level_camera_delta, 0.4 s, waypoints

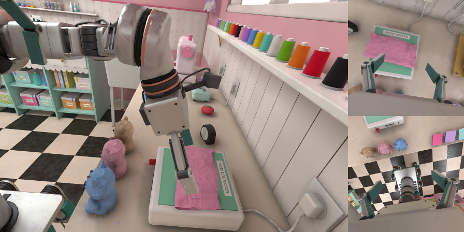R -253 120 273, 0 100 0, -3 0 -100, 144. L 61 288 283, 38 92 -2, -3 -1 -100, 127. Camera 1296, 5 52 85, 100 -9 0

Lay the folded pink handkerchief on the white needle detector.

R500500501 L456452524501499501517
